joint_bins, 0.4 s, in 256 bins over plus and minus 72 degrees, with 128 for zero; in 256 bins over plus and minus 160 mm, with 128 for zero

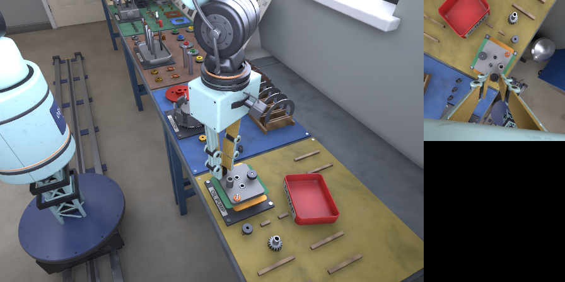R joints 47 40 106 0 34 21, 540 -555 88, 0 0 -100, -93 -37 0, 29. Torso joints 152. Camera 344 -944 584, 29 66 -69, 92 -40 0

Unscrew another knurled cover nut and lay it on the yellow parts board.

128 128 128 127 128 191 42 128
